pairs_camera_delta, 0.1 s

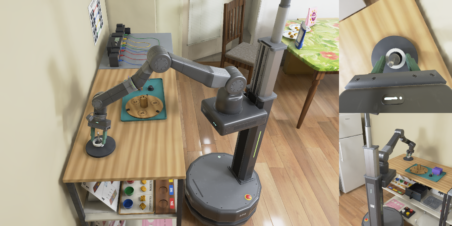R -379 145 1472, -14 96 26, -94 -21 26, 57. Base. Camera 1089, 0 -78 -63

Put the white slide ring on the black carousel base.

position x=+0 y=+3 z=+3 rotation rx=+0.0 ry=+0.0 rz=+0.0 grip=-12 | base forward=+0 left=+0 turn_left=+0.0
